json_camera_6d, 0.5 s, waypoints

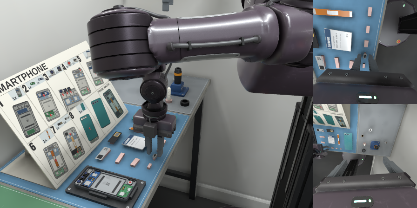R 40 -343 970, 1 88 48, 17 -48 86, 110. L -5 137 825, 0 87 49, 94 17 -30, 22. Base. Camera 548, -1 -88 -48
{"right": {"position": [0.040, -0.343, 0.970], "rotation": [-0.986, -0.074, 0.151, 0.168, -0.477, 0.863], "gripper": 0.110}, "left": {"position": [-0.005, 0.137, 0.825], "rotation": [0.348, -0.457, 0.819, 0.938, 0.167, -0.305], "gripper": 0.022}, "base": [0.000, 0.000, 0.000]}

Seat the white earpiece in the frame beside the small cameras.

{"right": {"position": [0.041, -0.343, 0.970], "rotation": [-0.986, -0.075, 0.151, 0.168, -0.477, 0.863], "gripper": 0.110}, "left": {"position": [-0.004, 0.143, 0.829], "rotation": [0.363, -0.453, 0.814, 0.932, 0.171, -0.320], "gripper": 0.022}, "base": [0.000, -0.001, 0.000]}
